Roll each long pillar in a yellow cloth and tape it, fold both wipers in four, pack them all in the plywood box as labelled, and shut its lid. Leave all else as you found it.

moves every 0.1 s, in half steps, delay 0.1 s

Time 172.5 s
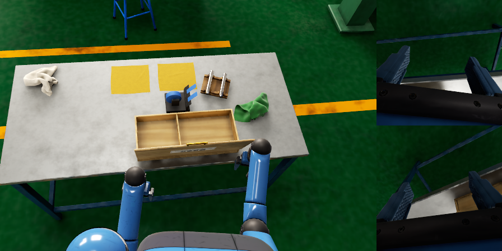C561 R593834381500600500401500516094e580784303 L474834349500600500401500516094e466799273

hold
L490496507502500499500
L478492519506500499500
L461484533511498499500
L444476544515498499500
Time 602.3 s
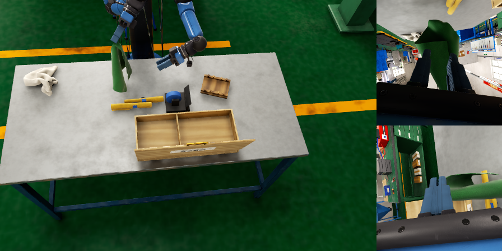C561 R441763496451559436488568572002e432784576 L487817509415542469516465408030e517791605

R498500501500486500500 L496500502501500502500
R498500501500478500500 L494500506
R497498499500472500500 L492500507
R497498499498468501500 L492500507501502502500
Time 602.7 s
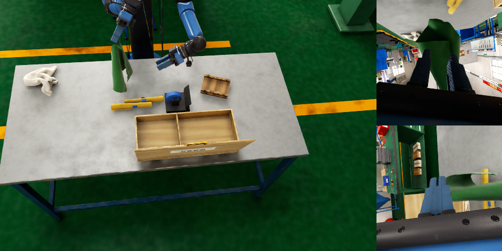C561 R440763496462559429477568570002e428786579 L486817510414542470516466407030e517791605

R500500500498468501500 L492502507
R500500500500468500500 L491502505501500502500
R500500500500468500500 L491502505501500502500
R500500500500468500500 L491502505501500502500
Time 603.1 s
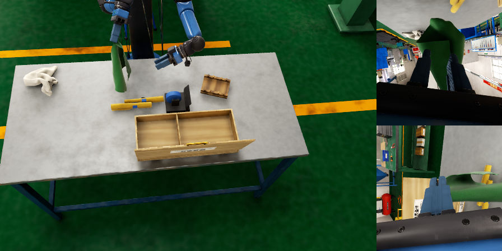C561 R440763496480559422460568562002e422789584 L484818511414541471516467407030e517791606

R500500500500468500500 L491500505503500501500
R500498500499468498500 L491500505
R501500502499468498500 L490502503501500502500
R501500502500468500500 L490502503
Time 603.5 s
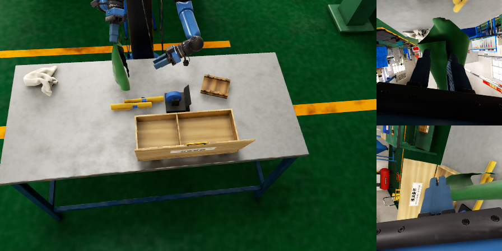C561 R440763496500559419447568550002e416790587 L482818512413540471516468407030e516791607

R501500502500468500500 L490502503501502502497
R501498502500468500500 L488502504501502502497
R500498500500470500500 L488500504501500502500
R500500500500470500500 L488500504501500502500
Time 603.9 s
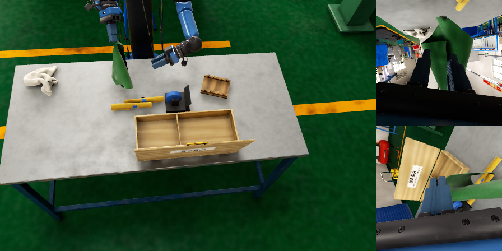C561 R441763496519559422437568536002e413791588 L480819513413540472516469406027e516791607

R501500502500468500500 L488502504501500502500
R501500502500468500500 L488502502501500502500
R500500500500468500500 L488502502501500502500
R500500500500468500500 L488502502501500502500
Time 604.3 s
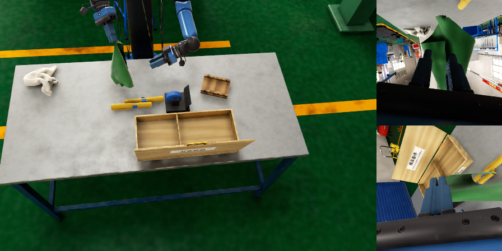C561 R441763496537559429430568520002e410791586 L477819513412539472516470406027e515791608

R500498500500468500500 L488502504
R500498500500468500500 L488502504501502502500
R500500500500468500500 L486502503
R500500500500470500500 L485502501501500502500
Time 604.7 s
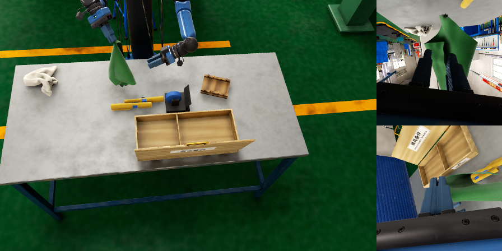C561 R441763496554559440427568502002e407790582 L474820514411538473516471406027e515791608

R497498499500470500500 L486502503
R498500501500474500500 L489502501503500501500
R500500500500482500500 L494500501
hold
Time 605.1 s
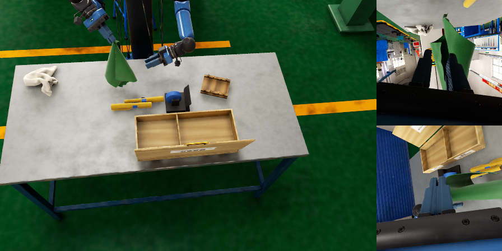C561 R441763496564559451428568488002e405788577 L472820514411538474516473405027e514791608

R500498500500498500500 L498500501
hold
hold
hold
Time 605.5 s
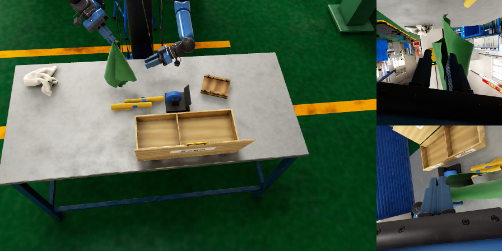C561 R441763496564559452428568488002e405788577 L472820514411538474516472405027e514791608

hold
hold
hold
hold
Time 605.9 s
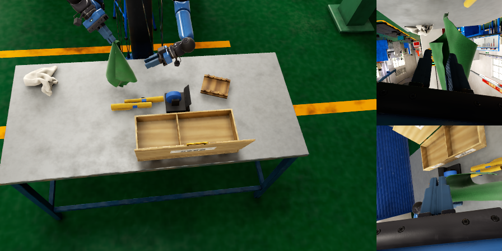C561 R441763496564559451428568488002e405788577 L471820514411538474516472405027e514791608

hold
hold
hold
hold
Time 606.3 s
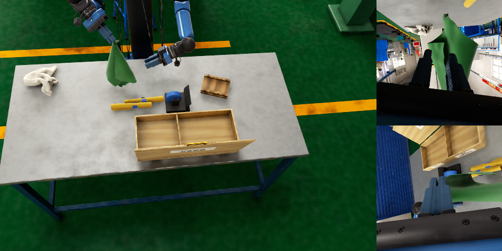C561 R441763496564559451428568488002e405788577 L471820514411538474516472405027e514791608

hold
hold
hold
hold
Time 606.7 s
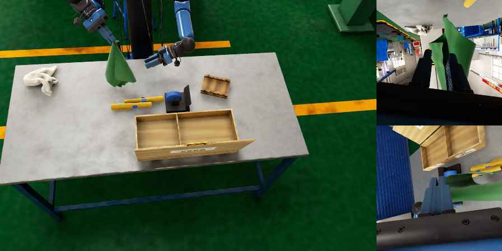C561 R441763496564559451428568488002e405788577 L471820514411538474516472405027e514791608

hold
hold
hold
hold
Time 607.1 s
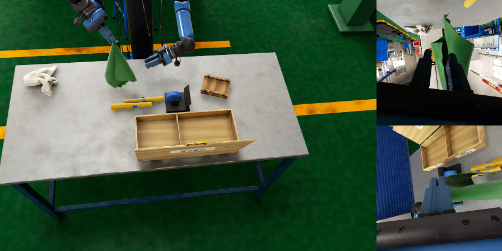C561 R441763496564559451428568488002e405788577 L471820514411538474516472405027e514791608

hold
hold
hold
hold
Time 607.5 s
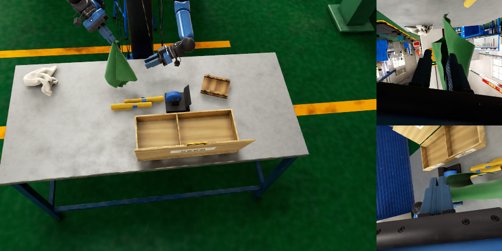C561 R441763496564559451428568488002e405788577 L471820514411538474516472405027e514791608

hold
hold
hold
hold
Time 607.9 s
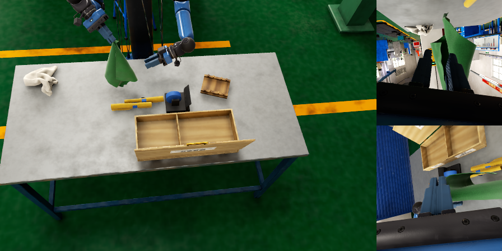C561 R441763496564559451428568488002e405788577 L471820514411538474516472405027e514791608

hold
hold
hold
hold
